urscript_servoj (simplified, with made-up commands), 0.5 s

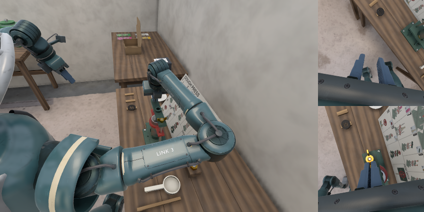R joints 113 68 -99 111 -87 80 22, 474 -301 287, 35 10 -93, 35 -93 4, 3. L joints 111 32 -76 112 -80 95 56, 404 63 377, 31 -15 -94, -44 -90 0, 30. Torso joints 326. Base. Camera -79 -402 749, 74 11 -67, 19 -98 5
right: servoj([1.9722, 1.1916, -1.7203, 1.9427, -1.5237, 1.3995, 0.3895])
right: rq_move(249)
left: servoj([1.9459, 0.5649, -1.3336, 1.9598, -1.3957, 1.6532, 0.9860])
left: rq_move(186)
set_torso([0.326])
set_base([0.000, 0.000, 0.0000])

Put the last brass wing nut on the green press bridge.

right: servoj([1.9722, 1.1940, -1.7194, 1.9473, -1.5274, 1.3976, 0.3935])
right: rq_move(188)
set_base([0.000, 0.000, -0.0003])
